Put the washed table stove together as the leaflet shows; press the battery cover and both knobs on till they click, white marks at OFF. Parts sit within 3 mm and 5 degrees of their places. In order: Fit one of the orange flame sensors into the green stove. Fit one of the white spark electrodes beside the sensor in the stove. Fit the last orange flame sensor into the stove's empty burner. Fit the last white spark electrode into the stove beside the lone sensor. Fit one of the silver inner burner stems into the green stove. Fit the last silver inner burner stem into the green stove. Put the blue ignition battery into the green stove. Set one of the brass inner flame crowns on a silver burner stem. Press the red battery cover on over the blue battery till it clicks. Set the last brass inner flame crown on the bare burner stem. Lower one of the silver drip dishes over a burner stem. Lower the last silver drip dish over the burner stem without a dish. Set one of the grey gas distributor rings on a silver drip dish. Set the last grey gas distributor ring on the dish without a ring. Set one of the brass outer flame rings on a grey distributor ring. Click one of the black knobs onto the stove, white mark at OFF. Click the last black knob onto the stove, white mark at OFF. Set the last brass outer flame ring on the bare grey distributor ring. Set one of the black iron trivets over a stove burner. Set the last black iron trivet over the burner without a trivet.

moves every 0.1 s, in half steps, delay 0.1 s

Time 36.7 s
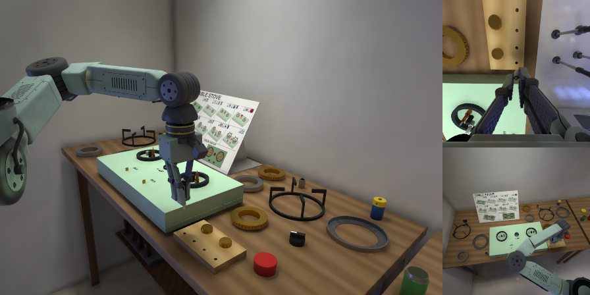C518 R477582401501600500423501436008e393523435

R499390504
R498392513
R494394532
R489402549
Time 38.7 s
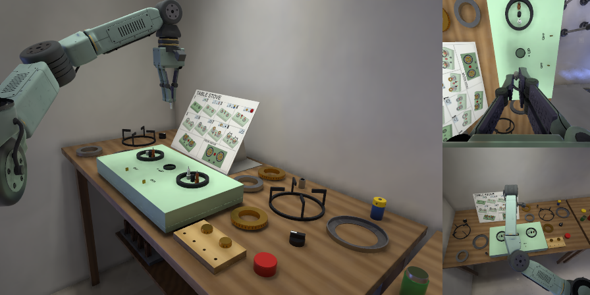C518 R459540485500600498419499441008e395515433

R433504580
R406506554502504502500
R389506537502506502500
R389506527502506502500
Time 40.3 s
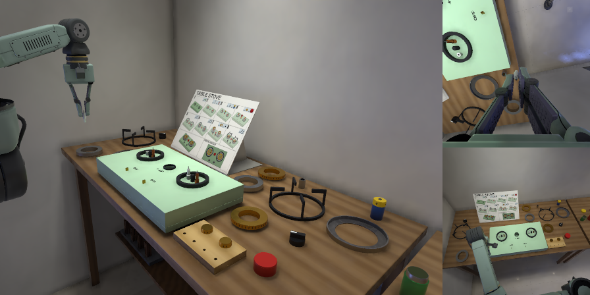C518 R385559486500600501410500456008e341523409

R491584496498504500500
R498560500
R500538500500502500500
R500518500
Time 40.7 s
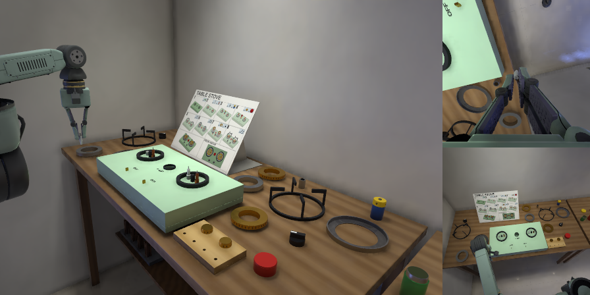C518 R383575485500600500409500458008e338529408

R500506500
R500502500
hold
hold
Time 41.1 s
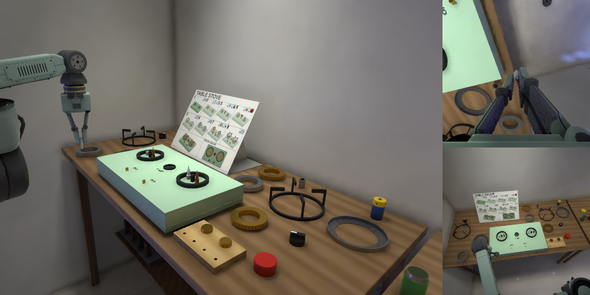C518 R383576485500600500409500458008e338530408

hold
B506497500
B517491500
B531484500
B542478500
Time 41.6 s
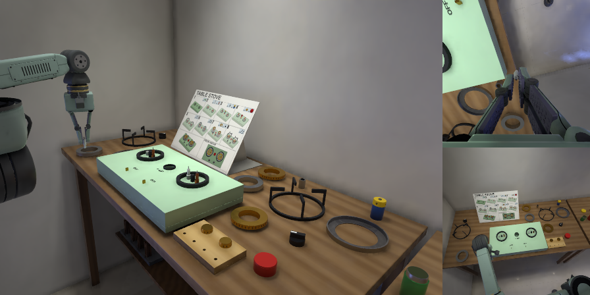C518 R387576486500600500409500458008e341530409

B550474500
B554472500
B557471500
B555471500
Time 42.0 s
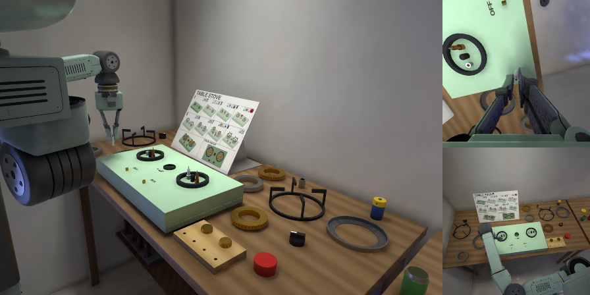C518 R412576498500600500409500458008e367530421

B550474500
B542478500
B531484499
B518491499
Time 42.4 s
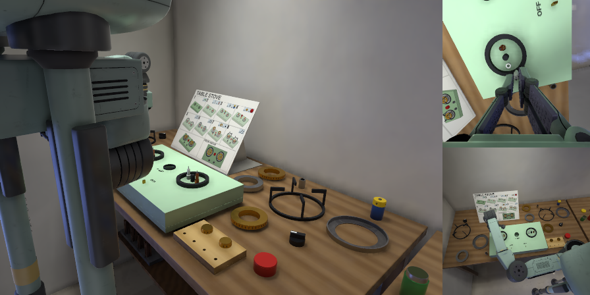C518 R431577507499600500409499458008e386530429

hold
hold
hold
hold
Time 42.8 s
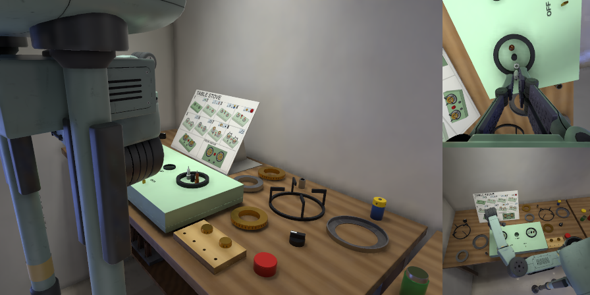C518 R432576507500600500409500458008e388530430

hold
hold
hold
R500514500
R500530500
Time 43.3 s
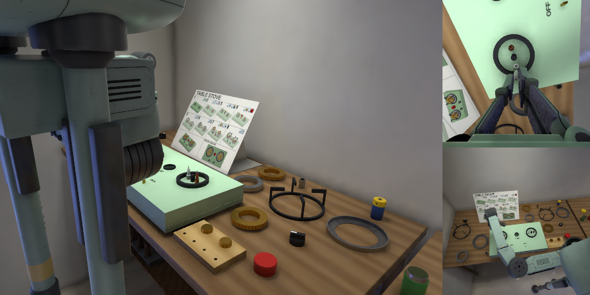C518 R433576507500600500409500458008e388530430

R498538500
R500534500
R500524500
R500516500
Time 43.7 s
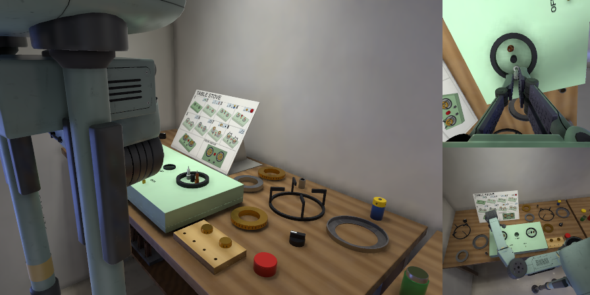C518 R433583507500600500409500458008e387533430

R500510500
R500510500
R500512500
R500514500
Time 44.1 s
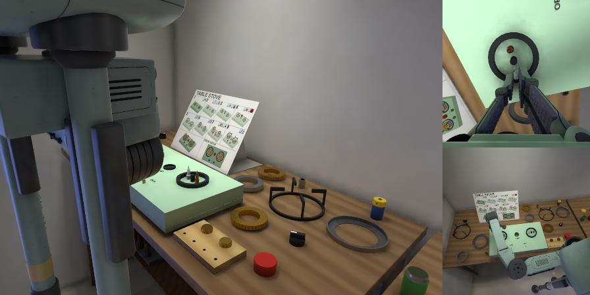C518 R433586507500600500409500458008e386535430

R500512500
R500508500
hold
hold
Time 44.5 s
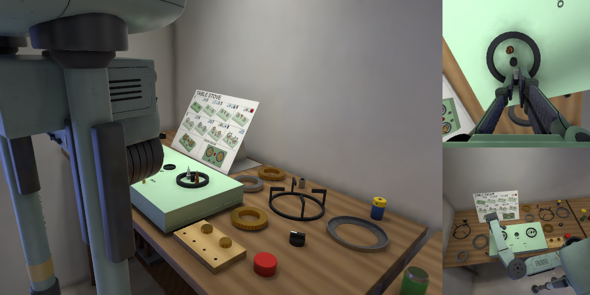C518 R433588507500600500409500458008e386535430

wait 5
R500498500500500500512
hold
hold
hold
